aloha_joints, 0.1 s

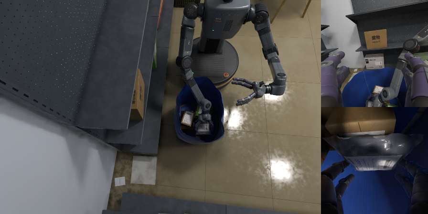R joints 51 9 -121 45 3 -30 25, 738 -27 188, 67 6 -74, -9 100 0, 125, tips 22 -74 176, 22 71 176, -22 67 176, -22 -67 176. L joints 12 32 3 113 114 -76 26, 601 113 760, 12 -99 -7, -98 -11 -15, 151, tips 22 88 176, 22 -88 176, -22 -88 176, -22 88 176. Torso joints 302. Camera 1205 -256 2003, -34 -10 -94, -11 99 -7
[0.212, 0.565, 0.045, 1.974, 1.982, -1.331, 0.461, 1.00, 0.022, 0.088, 0.176, 0.022, -0.088, 0.176, -0.022, -0.088, 0.176, -0.022, 0.088, 0.176, 0.887, 0.150, -2.112, 0.779, 0.046, -0.524, 0.434, 0.83, 0.022, -0.074, 0.176, 0.022, 0.071, 0.176, -0.022, 0.067, 0.176, -0.022, -0.067, 0.176, 0.302]

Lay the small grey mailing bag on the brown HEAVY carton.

[0.212, 0.565, 0.045, 1.974, 1.982, -1.331, 0.461, 1.00, 0.022, 0.088, 0.176, 0.022, -0.088, 0.176, -0.022, -0.088, 0.176, -0.022, 0.088, 0.176, 0.887, 0.150, -2.112, 0.779, 0.046, -0.524, 0.434, 0.73, 0.022, -0.065, 0.176, 0.022, 0.066, 0.176, -0.022, 0.063, 0.176, -0.022, -0.063, 0.176, 0.302]
